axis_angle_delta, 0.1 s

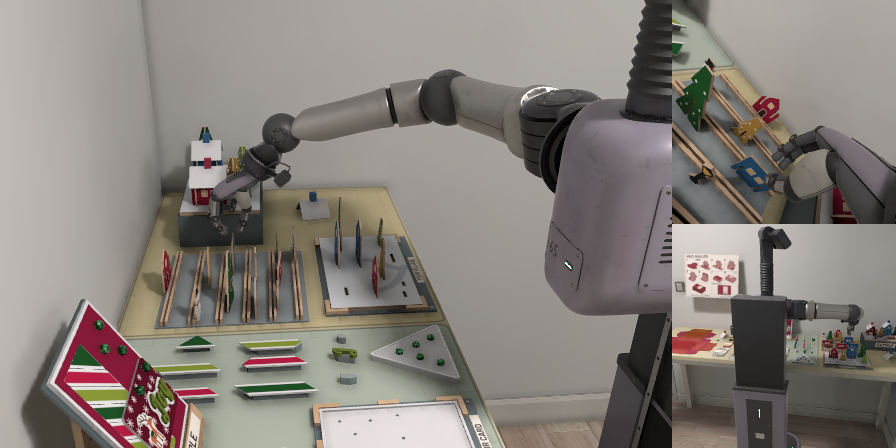R 519 -487 83, 0 0 -100, 100 0 0, 14, tips 13 26 104, 20 53 105, 5 53 105, -8 34 55. Base. Camera 451 622 614, -10 -90 -43, -99 11 1

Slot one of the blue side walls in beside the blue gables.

position: 0.0 0.0 -0.3; gripper: 1.4; thumb: 0.0 -0.1 0.0; index: 0.0 0.0 0.0; middle: -0.1 0.0 0.0; ring: 0.0 0.0 0.0
base: 0.0 0.0 0.0
